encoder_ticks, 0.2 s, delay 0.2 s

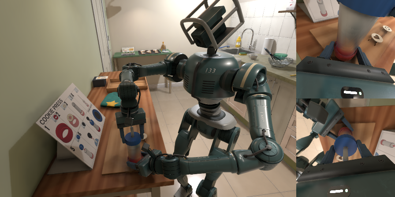R joints 95 9 -88 66 -87 94 -9, 537 -14 145, 1 1 -100, 92 -40 1, 66. L joints 61 32 -78 78 -52 39 -73, 536 -8 30, 11 -90 -42, -99 -12 -1, 67. Torso joints 426. Base. Camera 817 449 582, -56 -70 -44, -76 65 -5
3130,2149,1042,2803,1063,3113,1947,66,2741,2408,1162,2930,1453,2497,1219,67,426,0,0,2048

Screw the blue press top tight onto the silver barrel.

3147,2147,1013,2794,1094,3102,2515,57,2742,2409,1162,2931,1453,2497,1219,57,425,0,0,2048
